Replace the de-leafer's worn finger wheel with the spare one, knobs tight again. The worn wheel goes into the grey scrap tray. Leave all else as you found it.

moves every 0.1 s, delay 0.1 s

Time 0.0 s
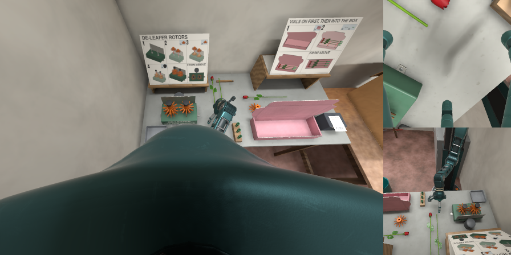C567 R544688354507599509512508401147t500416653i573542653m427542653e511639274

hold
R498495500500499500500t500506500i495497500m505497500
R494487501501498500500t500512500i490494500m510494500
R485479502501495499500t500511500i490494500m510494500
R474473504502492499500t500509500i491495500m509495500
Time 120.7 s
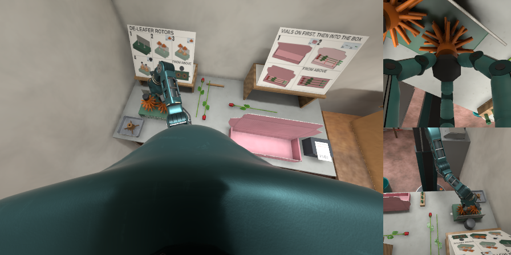C567 R451667373500600500597500475035t500474652i522512652m477513652e485622306

R499501500500541500500
R499501500501540500500
R499501500501538500500
R498501500500529500500
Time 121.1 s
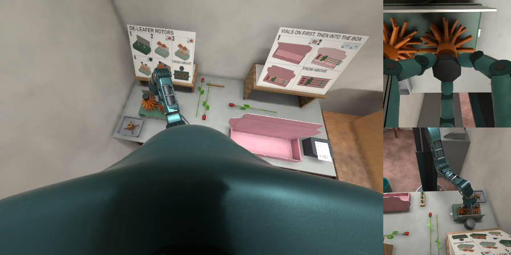C567 R452667373500600500567500425035t500474652i522512652m477513652e483627299

R498501500500514500500
hold
hold
R499500500t500510496i486493494m514492494
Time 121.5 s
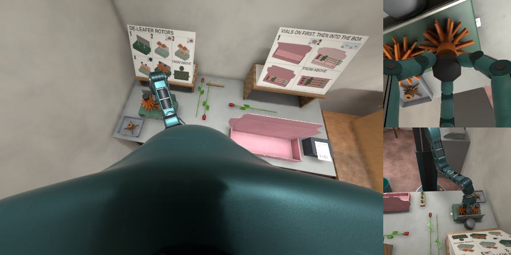C567 R451667373500600500551500414035t500474652i522513652m477513652e482627298

R499499499500499499500t500504499i495497498m505497498
R499499499500497500500t500499500i501500500m499500500
R499499500500491500500t500499500m499501500
R500499499499475500500t500498500i501501500m498501500
R500499499499458500500t500498500i501501500m498501500
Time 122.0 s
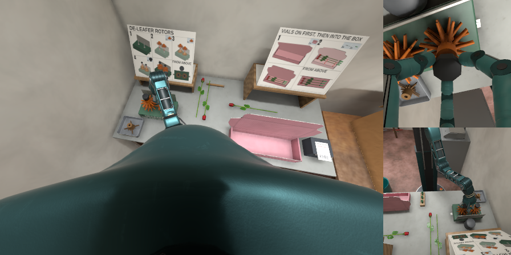C568 R451667373500600500560500420039t500472653i524514653m475514653e483627299

R501500501500448500500t500497500i502501500m497502500
R500500501500445500500t500497499i502501499m498501500
R500500501500444500500t500498500
R500500501500444501500i502501500
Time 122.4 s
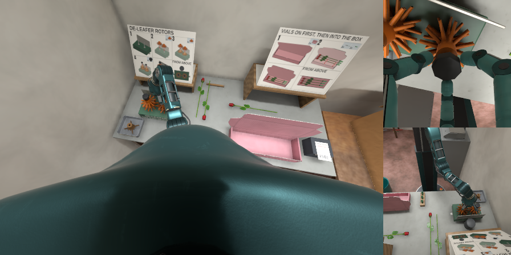C568 R451667372501600500599499484045t500469652i526515652m473516653e485620308

R500500501499444501500
R500499501499445500500
R500499501500448500500
R499500500500452500500
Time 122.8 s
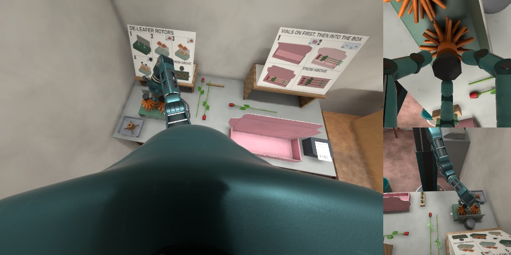C568 R452667373500600500573499568046t500468653i527516653m473516653e481605321

R499499499499466500500
R500499499499484500500
R501500500500496500500
R500500500
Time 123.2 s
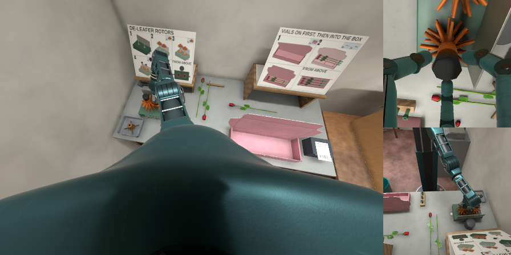C568 R452667373500600500548500587046t500468653i527516653m473516653e478595326

hold
R500500500
hold
Rt500504500i497498500m503498500
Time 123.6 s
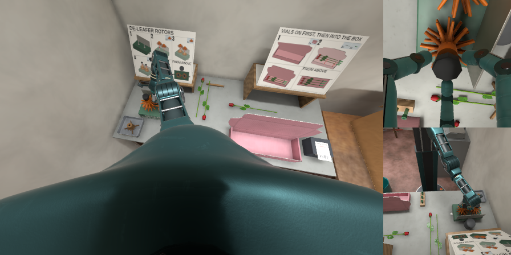C568 R452667373500600500549500587046t500468653i527516653m473516653e478596326

Rt500506500i495497500m505497500
hold
R500500500500501500500t500506500i495497500m505497500
Rt500504498i496498498m504498498
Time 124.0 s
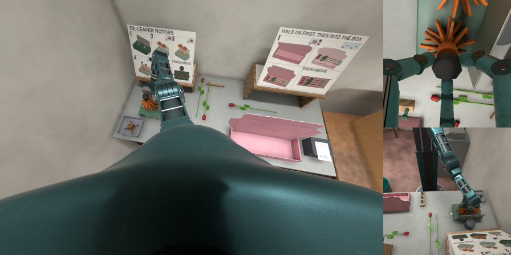C567 R452667373500600500549500587038t500473653i524514653m476514653e478596326

R500501500500504500500t500509496i489493495m511493495
R500501500500510500500t500515494i482490491m518489491
R500500500500526500500t500516493i481489490m519489490
R500500500500542500500
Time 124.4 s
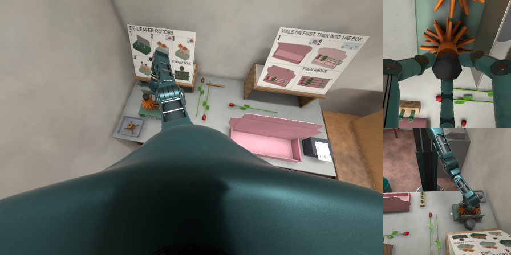C568 R452667373500600500565500576035t500474652i522513652m477513652e480602323

R501500500501552500500
R501500500501556500500t500515494
R500500500500557500500
R500500500500556501500
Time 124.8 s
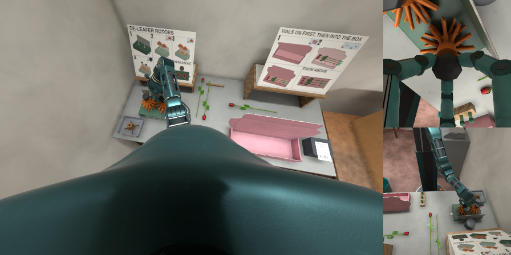C567 R452667373501600500600499507035t500474652i522513652m477513652e485618311

R500500499501556500500
R500500499501556500500
R500500499500556500500
R500499500500551500500
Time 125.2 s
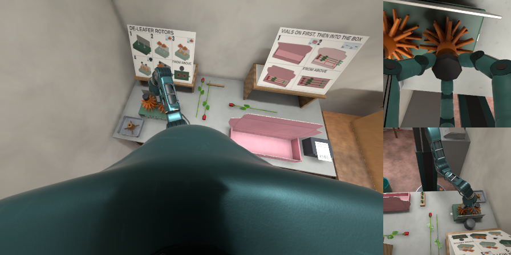C568 R452667373500600500572500431035t500474652i522513652m478513652e484626300

R500499500501531500500
hold
hold
Ri483490492m518489492
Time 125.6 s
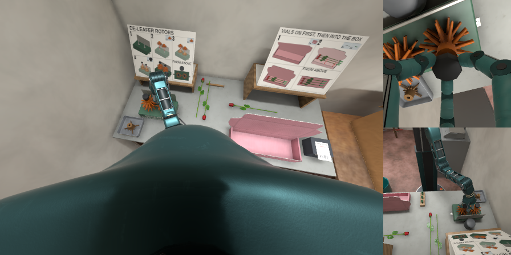C568 R452667373500600500551500414035t500474652i522513652m477513652e483627298

Rt500507498i491495497m509495497
R500499500500499500500t500499500i500500501m501500500
R500500500500497500500i501500500m499500500
R500500500500491500500t500499499i501501499m499501499
R500500500499475500500t500498499i501501499m499501499
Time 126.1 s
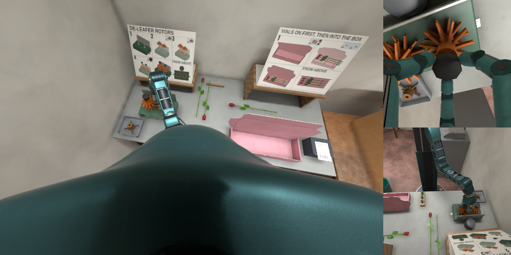C567 R452667373500600501556501417039t500472652i524514653m476514652e483627298

R500501500499459500500t500497500i502501500m497501500
R501501500500449500500t500497500i502501500
R500500500500445500500i502501500
R500499500500444500500
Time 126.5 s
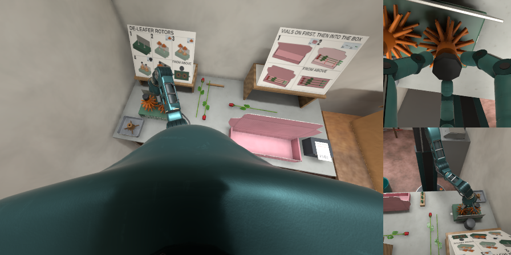C567 R452667373501600500596499473044t500469652i526515652m474515652e485623305

R500499501499444500500
R500500501499444500500
R500500501499445501500
R500499500500448501500i501500500
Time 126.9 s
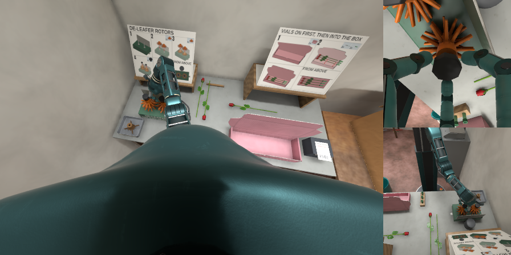C568 R452667373500600500585500553045t500469652i527515652m473515652e483609318

R499499500500452500500
R499500500500465500500
R500499499499484500500
hold
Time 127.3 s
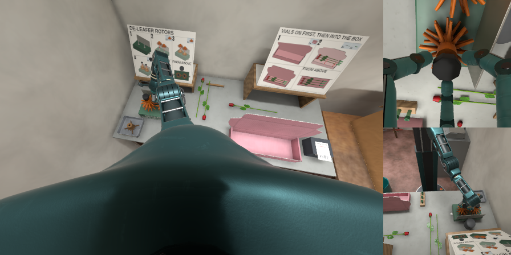C568 R452667373500600500549500587046t500469652i527516652m473515652e479596326

hold
hold
Rt500504500i496498500m504498500
hold
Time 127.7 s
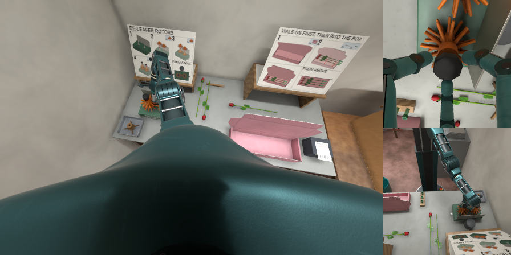C568 R452667373500600500549500587042t500471652i526515652m475515652e478596326

Ri496498500m504498500
R500500500500501500500t500504500i496498500m504498500
R500500500500503500500i501500500m500500499
R500500500500509500500t500502499i496498498m505497498
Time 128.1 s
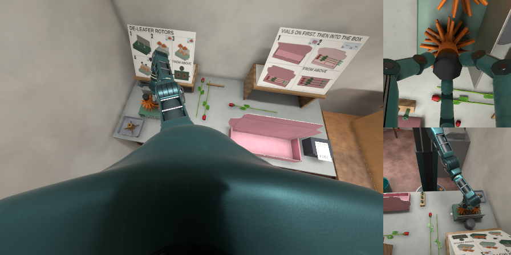C567 R452667373500600500551500586038t500473652i524514653m476514653e478596326

R500501501501525500500t500507497i488493495m512493495
R500501501501541500500t500513494i481489491m519489491
R500500500500551500500t500514494m520489490
R501500500500555500500m519489491
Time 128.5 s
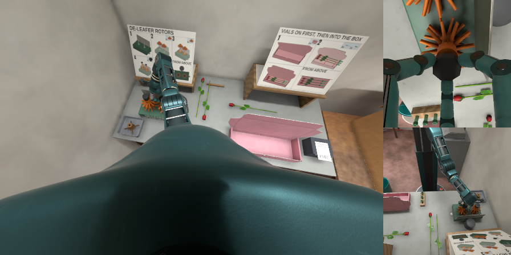C567 R452667373501600500587499549035t500474651i522513652m478513652e483610318

R500500500500556501500
R500500499501557501500
R500500499501556500500
R500500499500556500500
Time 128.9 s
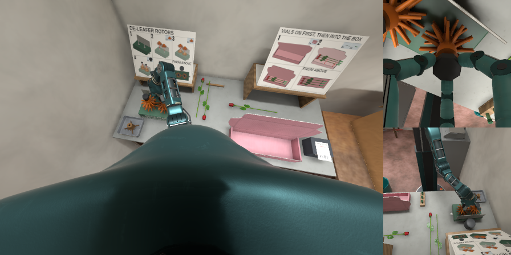C567 R452667373500600500595500468035t500474651i522513652m478513652e485623305

R500500499500556500500
R500500500501552500500
R500500500501533500500
hold
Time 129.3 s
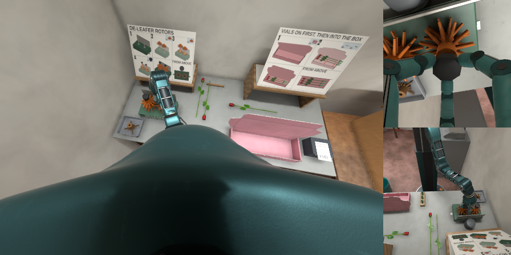C567 R452667373500600500553500415035t500474651i522513652m478513652e483627298

R500500500500502500500t500511496i486492494m516490493
Rt500509497i489494495m513492494
Rt500510496i487492494m515491493
Rt500507498i491495497m510494496
Rt500502499i497498499m503498499
R500500500500499500500t500499500i501500500m499500500
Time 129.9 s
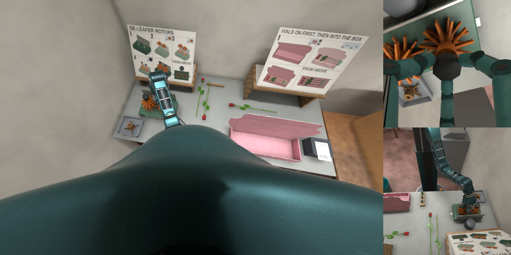C567 R452667373500600500551500414036t500473652i522513652m477513652e483627298

R500500500500497500500
R500500500500491500500t500499500i501501500m499501500
R500500500500475499500t500498500i502501500m498501500
R500500500499458499500t500498500
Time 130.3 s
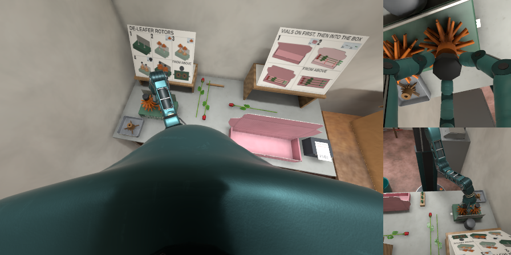C567 R452667373501600500566500425040t500471652i525514652m475514652e484627299

R500500500499449500500
R500500501500445501500i501501500m498501500
R501500501500444501500t500499500
R500500501500444501500i502501500
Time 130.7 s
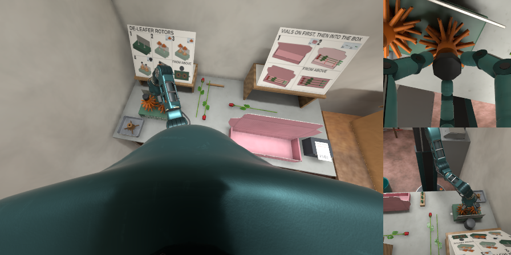C568 R452667373501600500599499483043t500470652i526515652m474515652e485620308

R500499501499444500500
R500499500499445500500t500499500
R499499500500449500500
R499500500500453500500
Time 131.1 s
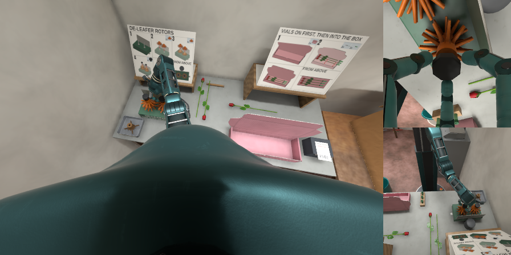C568 R452667373500600500580500561046t500469652i527516652m473516652e481606321

R499499500499465500500
R500499499499483500500
hold
hold
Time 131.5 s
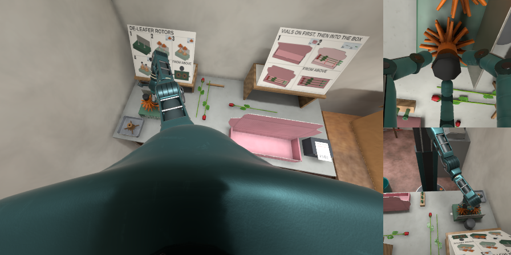C568 R452667372500600500549500587046t500468652i527516652m473516652e478596326

hold
Rt500504500i496498500m504498500
hold
Ri496498500m504498500
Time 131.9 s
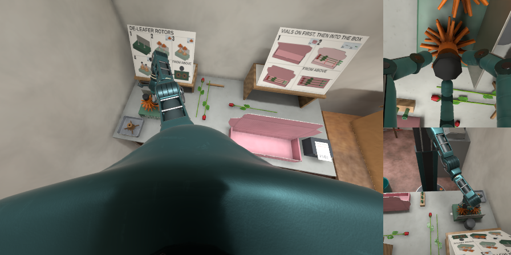C567 R452667373500600500549500587043t500470652i526515652m474515652e478596326

R500500500500501500500t500504500i496498500m504498500
R500500500500504500500i501500500m501500500
R500500500500509500500t500499500i499500499m502499499
R500501501500524500500t500505498i492495497m509495496
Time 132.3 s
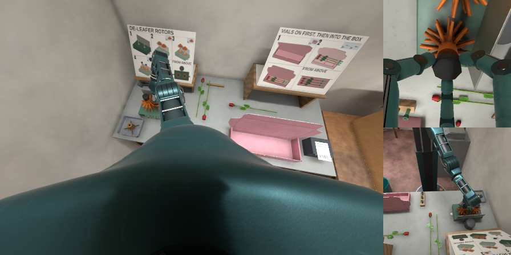C567 R452667373500600500553500585038t500473652i525514653m476514653e479598325

R500501501501541500500t500510496i485491494m516491493
R501500500501551500500t500511496i487493495m514492494
R501500499500555501500t500512495i487492494m516491493
R500500499500556501500t500514495i485491493m517490492
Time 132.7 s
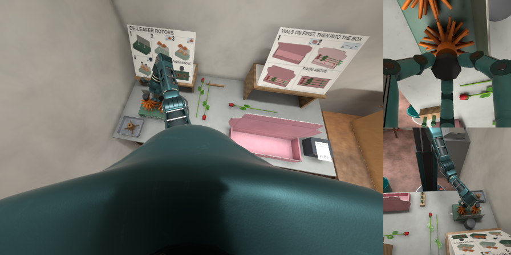C568 R452667373501600500592499540035t500473652i522513652m477513652e484614314

R500500499500557500500t500515494i483490492m519489491
R500500499501556500500
R500500499501556500500
R500500499500556500500
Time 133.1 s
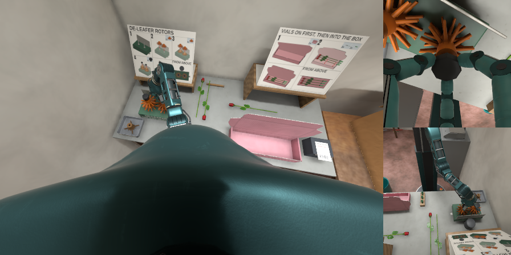C568 R452667373500600500591500459035t500473652i522512651m478513652e485625302

R499500500500552500500
R499500500501533500500
R499500500501513500500
hold
